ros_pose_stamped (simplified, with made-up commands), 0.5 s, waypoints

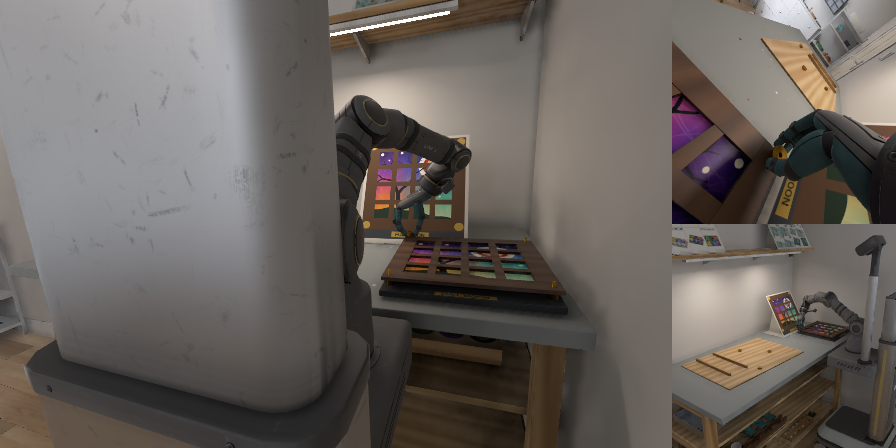R 533 -44 52, 4 0 -100, -2 100 -1, 17, tips 14 24 104, 18 52 105, 4 54 105. Base. Camera -322 -174 273, 91 36 -22, 35 -93 -6
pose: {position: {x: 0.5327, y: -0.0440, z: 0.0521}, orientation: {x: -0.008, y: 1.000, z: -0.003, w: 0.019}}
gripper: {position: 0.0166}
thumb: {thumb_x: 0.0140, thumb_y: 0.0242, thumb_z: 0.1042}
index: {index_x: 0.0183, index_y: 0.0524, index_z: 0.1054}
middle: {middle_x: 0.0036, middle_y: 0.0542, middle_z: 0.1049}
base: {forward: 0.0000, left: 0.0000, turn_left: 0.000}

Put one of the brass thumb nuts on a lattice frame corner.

pose: {position: {x: 0.5342, y: -0.0418, z: 0.0521}, orientation: {x: 0.429, y: 0.903, z: -0.010, w: 0.016}}
gripper: {position: 0.0021}
thumb: {thumb_x: 0.0143, thumb_y: 0.0401, thumb_z: 0.0992}
index: {index_x: 0.0175, index_y: 0.0433, index_z: 0.1020}
middle: {middle_x: 0.0041, middle_y: 0.0484, middle_z: 0.1031}
